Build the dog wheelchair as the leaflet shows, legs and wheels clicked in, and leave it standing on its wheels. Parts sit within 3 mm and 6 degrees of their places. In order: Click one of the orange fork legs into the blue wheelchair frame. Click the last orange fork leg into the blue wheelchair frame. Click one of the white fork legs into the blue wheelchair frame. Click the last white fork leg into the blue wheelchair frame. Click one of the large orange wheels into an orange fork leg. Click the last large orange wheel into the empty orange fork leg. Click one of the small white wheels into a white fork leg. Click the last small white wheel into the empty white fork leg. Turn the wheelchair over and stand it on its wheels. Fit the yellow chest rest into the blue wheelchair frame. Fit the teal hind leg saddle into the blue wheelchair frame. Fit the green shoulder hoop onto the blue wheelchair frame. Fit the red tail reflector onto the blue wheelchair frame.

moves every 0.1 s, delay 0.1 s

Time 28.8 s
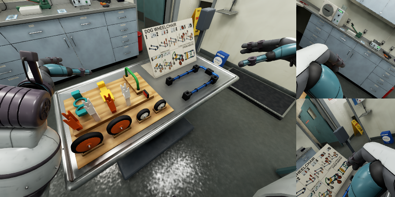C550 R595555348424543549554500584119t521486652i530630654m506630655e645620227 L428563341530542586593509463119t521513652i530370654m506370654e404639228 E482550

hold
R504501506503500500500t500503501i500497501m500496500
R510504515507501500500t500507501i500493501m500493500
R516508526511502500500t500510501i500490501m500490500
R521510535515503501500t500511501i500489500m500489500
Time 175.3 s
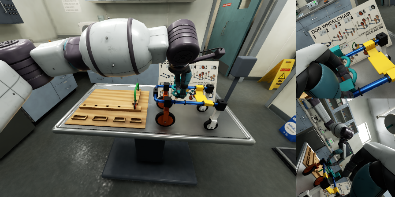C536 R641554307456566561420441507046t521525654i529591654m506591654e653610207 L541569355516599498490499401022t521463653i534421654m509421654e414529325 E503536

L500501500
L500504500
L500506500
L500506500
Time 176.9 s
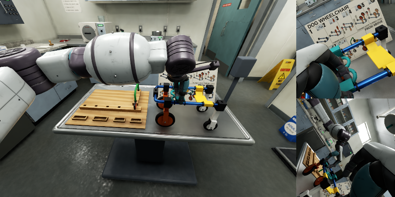C536 R641555307456566561420441507046t521525654i529591654m506591654e653611207 L541579355515599497490498401021t522463653i534421654m509421654e414534325 E503536

L500505500
L500506500
L500505500
L500505500
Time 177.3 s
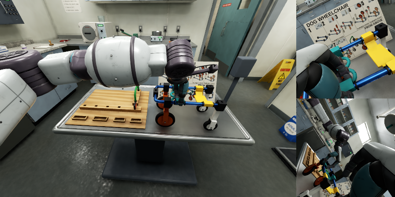C536 R641555307456566561420441507046t521525654i529591654m506591654e653611207 L541581355515599497490499401021t522462653i534420654m509421654e414536325 E503536

L500504500
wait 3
Lt500495499i499503499m500502499
Lt500501500i500501500m500501500
Li500499500m500499500
hold
Lt500500499i500498500m500498500
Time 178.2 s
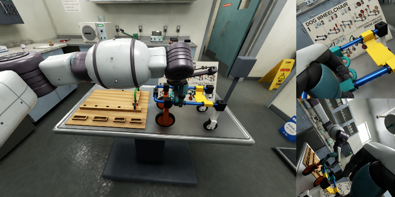C536 R641555307456566561420441507046t521525654i529591654m506591654e653611207 L541582355515599497490499401025t522465653i534419654m509419655e413537325 E503536

Lt500501500
Lt500504500i500496500m500496500
Lt500504500
Li500497500m500496500
Lt500502500i500498500
L499494501t500503501i500497500m500497500
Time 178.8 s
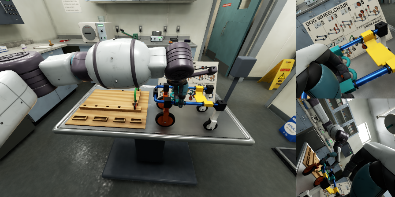C536 R641555307456566561420441507046t521525654i529591654m506591654e653611207 L541582355515599497490499401033t522468652i534415654m509415655e414537325 E503536

L498482501t500504501i500496500m500496500e499489499
L492471506501503499500t500501500i500499500m500501499e488484495
L484465514503508498500t500496499i500503500m500504499e476487491
L476469522504512496500t500498500i500501500m500502500e466495487
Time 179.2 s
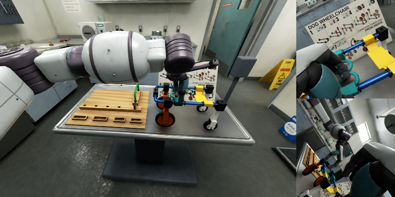C536 R641555307456566561420441507046t521525654i529591654m506591654e652611207 L539576356516599498488499401039t522472653i534412654m509412655e411533324 E503536

L473479527505515495500t500497500i500503500m500503500
L472485529506517495500t500499500i500501500m500500501
L472492529507517495500t500494499i500503499m500503499
L472496528507517495500t500499500i500502500m500501500
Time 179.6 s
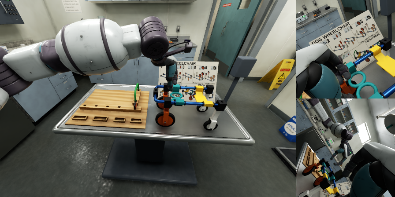C536 R641555307456566561420441507046t521525654i529591654m506591654e653611207 L529565367521598501467508406032t522468653i534415654m509416654e396533318 E503536

L472498529506517495500t500499500i500501500m500502499e469514483
L472500529506517495500t499502501i500499501m500500501e473513484
L473500528506517495500t500501500i500499500e478515486
L473501528506517495500t500495500i500502500m500502500e482518488
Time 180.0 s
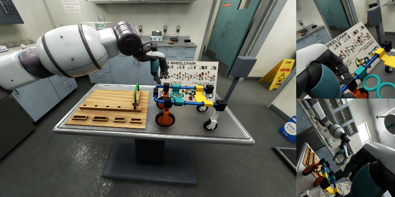C536 R641555307456566561420441507046t521525654i529591654m506591654e653611207 L517563380527596504445519418029t522466653i534416654m509417654e383539311 E503536

L472501529507517494500t500501500i500501500m501500500e487519491
L472502529506517495500t500501500m500499500
L472501529506516495500m500499500
L474503529507517495500
